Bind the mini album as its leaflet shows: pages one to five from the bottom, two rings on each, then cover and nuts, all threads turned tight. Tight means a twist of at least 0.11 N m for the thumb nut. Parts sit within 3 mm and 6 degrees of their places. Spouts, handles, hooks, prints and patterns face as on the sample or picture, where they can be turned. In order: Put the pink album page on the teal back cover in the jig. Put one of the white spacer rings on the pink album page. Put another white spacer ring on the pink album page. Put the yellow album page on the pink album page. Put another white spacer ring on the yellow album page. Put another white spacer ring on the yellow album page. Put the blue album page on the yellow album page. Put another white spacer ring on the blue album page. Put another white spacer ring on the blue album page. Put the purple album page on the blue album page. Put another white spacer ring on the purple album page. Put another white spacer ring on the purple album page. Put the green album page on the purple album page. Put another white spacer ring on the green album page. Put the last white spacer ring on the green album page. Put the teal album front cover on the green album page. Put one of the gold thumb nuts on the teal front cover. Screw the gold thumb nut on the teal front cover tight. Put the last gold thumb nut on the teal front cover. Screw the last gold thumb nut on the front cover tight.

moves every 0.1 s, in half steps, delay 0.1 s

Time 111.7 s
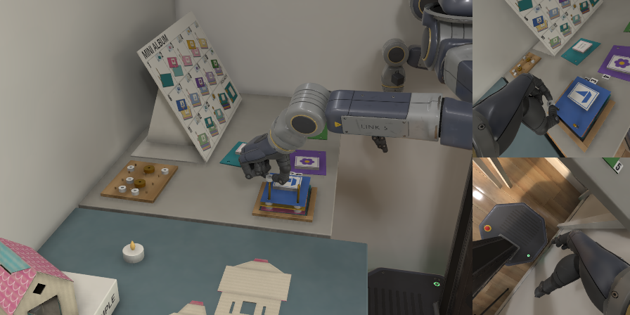C527 R612658588562576482424564509096t515488623i521606624m504606625r487607622l472604602e675616584 L513633481513598515578500437004t518467607i518441608m507455563r490457556l478458551e594576420

L502506502
L502502502
Lt500497499i501505497r500500499
Lt500499499i501504497m500501501r500500501
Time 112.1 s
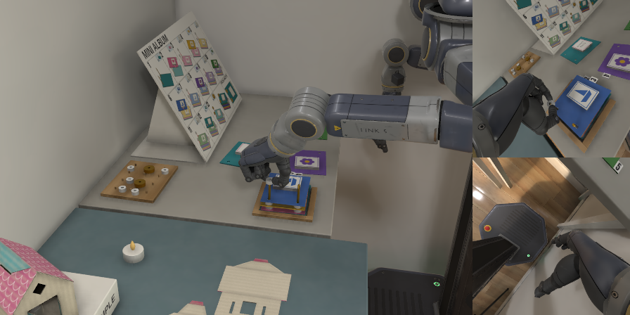C527 R612658588562576482424564509096t515488623i521606624m504606625r487607622l472604602e675616584 L513634481513598515578500437004t518467607i518441608m507455563r490457556l478458551e594576420

Lm500501502r500501501l501501501
L500502500m500501503r500501502l501501502
L500512500r500501502
L502522502
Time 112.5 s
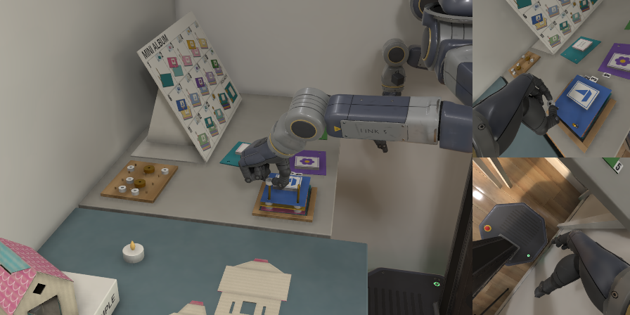C527 R612658588562576482424564509096t515488623i521606624m504606625r487607622l472604602e675616584 L513635481513598515578500437004t518467607i518441608m507456565r490458558l479459553e594577420

L502532502
L502536502e498514502
L502528502
L500516502i500503499m500500501
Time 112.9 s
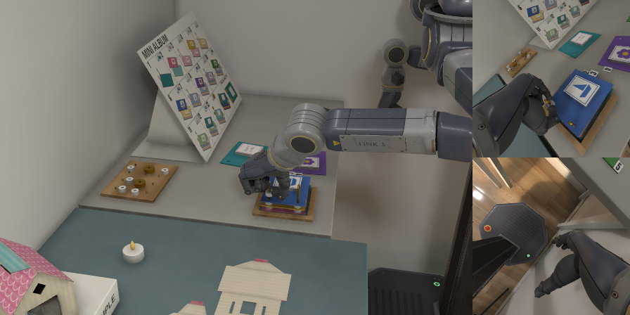C527 R612658588562576482424564509096t515488623i521606624m504606625r487607622l472604602e675616584 L513642481513598515578500437004t518467607i518441608m507456566r490458559l479459553e593581421

Lt500499500i500501500
L502502502t500501500i500499500m500500499
Lt500503501i500498500m500500499
Lt500504500i500497499
